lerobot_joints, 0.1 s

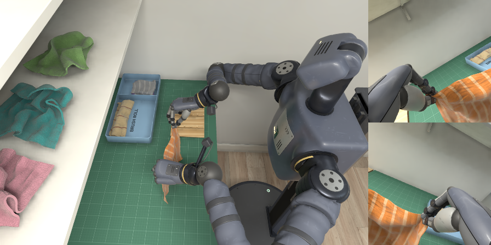R joints 59 35 -54 135 26 -101 79, 495 -84 1047, 31 21 -93, 95 -11 30, 0, tips 15 41 125, 24 47 124, 7 51 126, -10 43 56, -22 42 51. L joints 94 58 -93 131 42 -59 84, 519 123 1042, 26 -27 -93, -95 11 -30, 0, tips 13 -39 125, 24 -45 124, 7 -49 125, -10 -43 56, -22 -42 51. Torso joints 680. Base. Camera 425 547 1840, 3 -63 -78, -100 -5 0
{"right_j1.pos": 58.9, "right_j2.pos": 34.9, "right_j3.pos": -54.5, "right_j4.pos": 135.1, "right_j5.pos": 25.6, "right_j6.pos": -100.8, "right_j7.pos": 78.7, "right_grip.pos": 0, "right_thumb_x.pos": 15.1, "right_thumb_y.pos": 40.7, "right_thumb_z.pos": 125.4, "right_index_x.pos": 24.1, "right_index_y.pos": 46.6, "right_index_z.pos": 124.2, "right_middle_x.pos": 6.7, "right_middle_y.pos": 51.2, "right_middle_z.pos": 126.4, "right_ring_x.pos": -10.2, "right_ring_y.pos": 42.9, "right_ring_z.pos": 55.9, "right_little_x.pos": -21.8, "right_little_y.pos": 42.1, "right_little_z.pos": 50.9, "left_j1.pos": 94.4, "left_j2.pos": 57.6, "left_j3.pos": -93.3, "left_j4.pos": 130.9, "left_j5.pos": 42.0, "left_j6.pos": -59.5, "left_j7.pos": 84.4, "left_grip.pos": 0, "left_thumb_x.pos": 12.5, "left_thumb_y.pos": -39.2, "left_thumb_z.pos": 125.1, "left_index_x.pos": 23.5, "left_index_y.pos": -45.4, "left_index_z.pos": 124.0, "left_middle_x.pos": 7.2, "left_middle_y.pos": -49.1, "left_middle_z.pos": 125.5, "left_ring_x.pos": -10.0, "left_ring_y.pos": -42.8, "left_ring_z.pos": 56.0, "left_little_x.pos": -21.8, "left_little_y.pos": -41.7, "left_little_z.pos": 51.1, "t1.pos": 680.3, "forward.pos": 0.0, "left.pos": 0.0, "turn_left.pos": 0.0}

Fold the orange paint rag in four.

{"right_j1.pos": 57.7, "right_j2.pos": 34.7, "right_j3.pos": -55.4, "right_j4.pos": 137.3, "right_j5.pos": 24.3, "right_j6.pos": -102.7, "right_j7.pos": 80.3, "right_grip.pos": 0, "right_thumb_x.pos": 16.2, "right_thumb_y.pos": 57.5, "right_thumb_z.pos": 119.0, "right_index_x.pos": 21.6, "right_index_y.pos": 40.9, "right_index_z.pos": 121.5, "right_middle_x.pos": 5.5, "right_middle_y.pos": 41.8, "right_middle_z.pos": 121.8, "right_ring_x.pos": -10.7, "right_ring_y.pos": 42.5, "right_ring_z.pos": 56.3, "right_little_x.pos": -21.1, "right_little_y.pos": 41.3, "right_little_z.pos": 51.6, "left_j1.pos": 93.1, "left_j2.pos": 59.0, "left_j3.pos": -93.6, "left_j4.pos": 132.9, "left_j5.pos": 40.6, "left_j6.pos": -59.1, "left_j7.pos": 84.8, "left_grip.pos": 0, "left_thumb_x.pos": 16.7, "left_thumb_y.pos": -56.9, "left_thumb_z.pos": 119.0, "left_index_x.pos": 21.6, "left_index_y.pos": -40.9, "left_index_z.pos": 121.6, "left_middle_x.pos": 5.9, "left_middle_y.pos": -43.1, "left_middle_z.pos": 122.0, "left_ring_x.pos": -10.2, "left_ring_y.pos": -43.0, "left_ring_z.pos": 55.9, "left_little_x.pos": -21.4, "left_little_y.pos": -41.7, "left_little_z.pos": 51.0, "t1.pos": 680.3, "forward.pos": 0.0, "left.pos": 0.0, "turn_left.pos": 0.0}
